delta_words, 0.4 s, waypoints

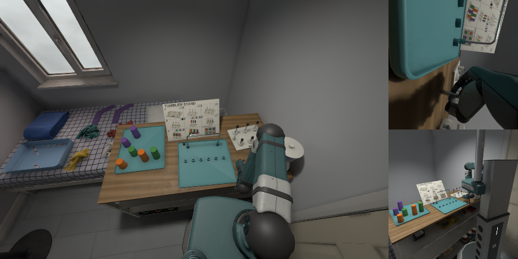R 358 931 401, 70 60 39, -41 -11 90, 0, tips 17 35 106, 19 56 108, 7 43 68. Base. Camera 959, 0 79 61, 100 0 0

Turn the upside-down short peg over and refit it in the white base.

R right 0 open 14t500491500i499511499m500501503 B500500500
